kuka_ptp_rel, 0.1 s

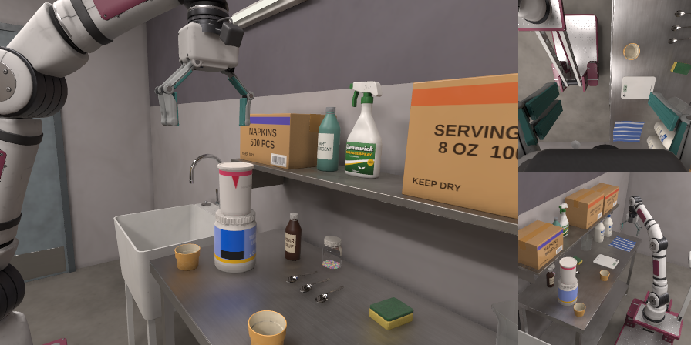R joints 123 13 -1 51 0 116 -124, 47 -352 1397, -1 0 -100, 0 -100 0, 120. Torso joints 386. Camera -403 -131 1408, 80 -57 -17, -58 -82 2

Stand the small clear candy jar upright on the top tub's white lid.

; hold
